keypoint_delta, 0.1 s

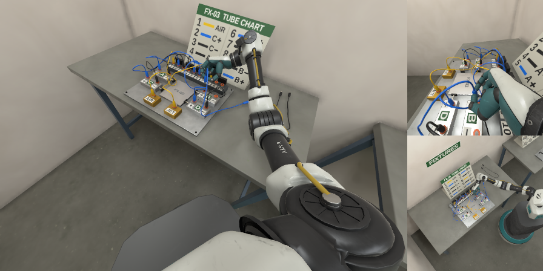R 33 380 553, -52 71 -47, -71 -6 70, 2, tips 18 34 106, 18 57 108, 7 45 62, -10 43 56, -22 42 51. Base. Head -27 48. Camera 486, 6 84 55, 100 -7 0

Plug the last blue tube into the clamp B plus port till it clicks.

R500529502495495498502497492t501507496i501494497m500500500r500500500l501500500 B500500500
